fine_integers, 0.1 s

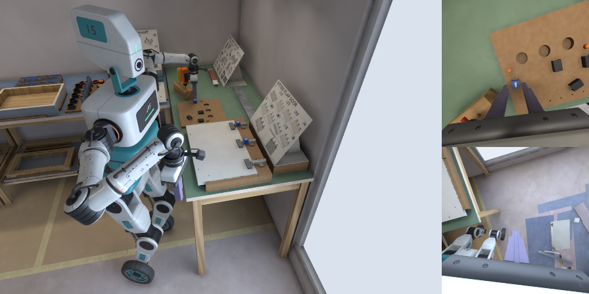R 379 -340 279, 0 0 -100, 0 -100 0, 0. L 137 725 61, 0 0 -100, 25 -97 0, 39. Base. Camera 636 -933 1028, -14 76 -64, 98 19 1
37862,-34011,27931,31389,-1,34,0,13705,72520,6102,-31153,-3969,14,3874,0,0,0

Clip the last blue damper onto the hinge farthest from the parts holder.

37863,-34008,27922,31387,2,32,0,13720,72455,5669,-31152,-3905,18,3874,-14,2,1
